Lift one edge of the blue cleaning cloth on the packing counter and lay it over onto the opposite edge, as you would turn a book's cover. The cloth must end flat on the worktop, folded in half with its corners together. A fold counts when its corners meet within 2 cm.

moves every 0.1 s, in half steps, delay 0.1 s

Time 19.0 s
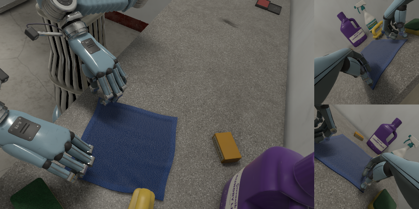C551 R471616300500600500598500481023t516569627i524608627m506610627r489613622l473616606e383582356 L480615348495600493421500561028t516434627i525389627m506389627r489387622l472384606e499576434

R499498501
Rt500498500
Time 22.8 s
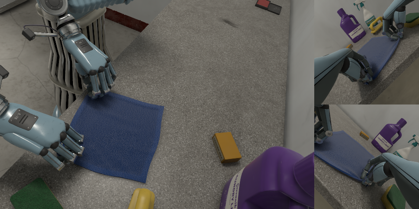C551 R464622310500600500598500481000t516581626i525594627m506596627r489590622l472593606e374586366 L473622358495600493421501561000t516424627i525410628m507409628r489410622l472407606e503565431

Lt501484493i497510496m499506497
Lt501484493m499507497
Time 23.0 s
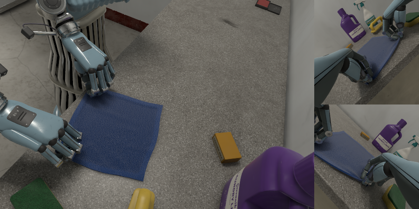C551 R464621310500600500598500481000t516581626i525594627m506596627r489590622l472593606e374586366 L472622358495600493421500561000t517421625i524413626m506410628r489410622l472407606e503564431

Lt501487494
Lt502488495
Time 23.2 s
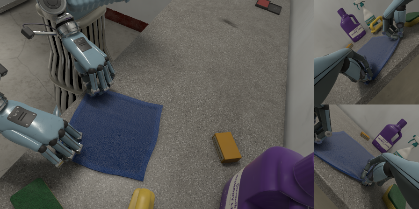C551 R464621310500600500598500481000t516581626i525594627m506596627r489590622l472593606e374586365 L472622358495600493421500561000t516419625i524412627m506410627r489410622l472407606e503564431

R503490500 L504488501496496501500e504488499
R510474499 L511472500493492504500e508472497
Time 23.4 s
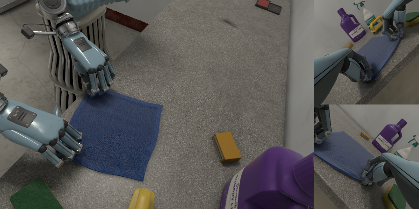C551 R464621310500600501598500481000t516581626i525594627m506596627r489590622l472593606e374585365 L472621358495600493420500560000t516419625i524412627m506410628r489410622l472407606e503563431

R517462497 L518460499490488504500e513458496
R520458497 L523456497489484506500e513456496
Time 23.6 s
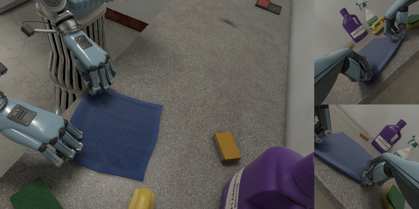C551 R465618310500600500598500481000t516581626i525594627m506596627r489590622l472593606e375584363 L474617358493599489418501557000t515418624i524412627m506412627r489410622l472407606e505559431

R516468499 L518466499492488503500e508468497
R508484500 L507484501496494501500
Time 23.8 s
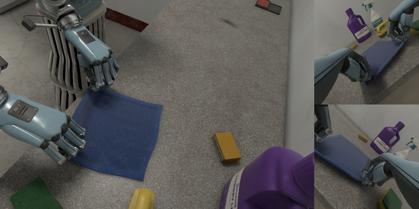C551 R467613309500600500598500481000t516581626i525594627m506596627r489590622l472593606e376582361 L476613357492598484415501552000t515418624i524412627m506412627r489410622l472407606e506555430

L501496501
hold
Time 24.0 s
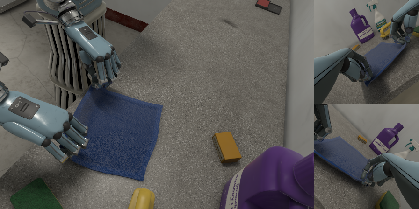C551 R468612309500600500598500481000t516581626i525594627m506596627r489590622l472593606e376582361 L477612357492598483414502551000t515418624i524412627m506412627r489410622l472407606e506555430

hold
R501498501 L501498501
R510486499 L511484500496496501500e506480500
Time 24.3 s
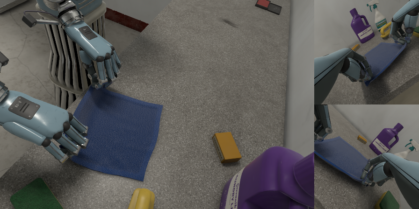C551 R468613309500600500598500481000t516581626i525594627m506596627r489590622l472593606e376582361 L477612357492598483414502551000t515418624i524412627m506412627r489410622l472407606e506555430

R523470494499502499500 L525470497492490503500e513458501
R540462492 L542460494489484506500e518446504
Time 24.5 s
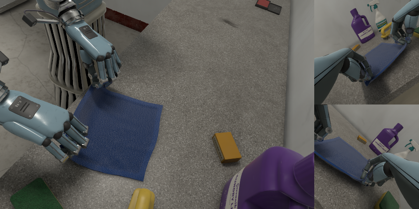C551 R469610309500600500598500481000t516581626i525594627m506596627r489590622l472593606e377580359 L478609356492598481413502549000t515418624i524412627m506412627r489410622l472407606e507551430

R555460490 L559458492486478508500e520442509
R566470487 L575470487483476508500e520442511
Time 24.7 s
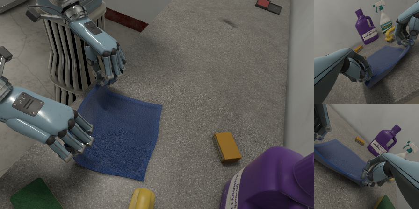C551 R474606308500600500598500480000t516581626i525594627m506596627r489590622l472593606e381578355 L484605355491597476410502543000t515418624i524412627m506412627r489410622l472407606e509544431

R575486485500502500500 L583486485482476507500e525472517
R576508483 L583508485482476507500e527510518
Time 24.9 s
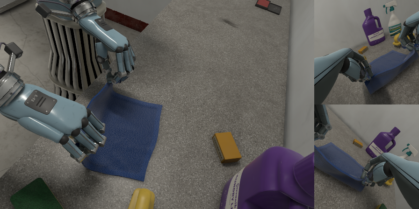C551 R482604306500600500598500480000t516581626i525594627m506596627r489590622l472593606e387576350 L492602353490594468406502534000t515418624i524412627m506412627r489410622l472407606e512540433

R576522483 L582528486483478508500e523528517
R571538486 L576542486489486506500e518534516
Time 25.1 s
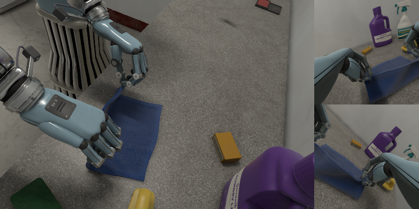C551 R491605304500600501598500480000t516581626i525594627m506596627r489590622l472593606e394576347 L502604351491592461403501525000t515418624i524412627m506412627r489410622l472407606e515543435

R564546487 L569550487496494501500
R552548490 L554550489497498500500e511550514
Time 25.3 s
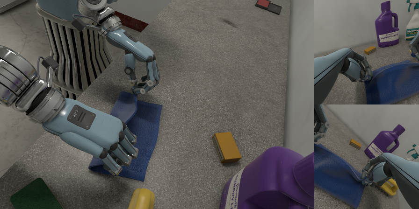C551 R498610303500600501598500480000t516581626i525594627m506596627r489590622l472593606e401579345 L510609349491590458402500521000t515418624i524412627m506412627r489410622l472407606e516547437

R540542492 L541544490e507550513
R525532497 L528534494
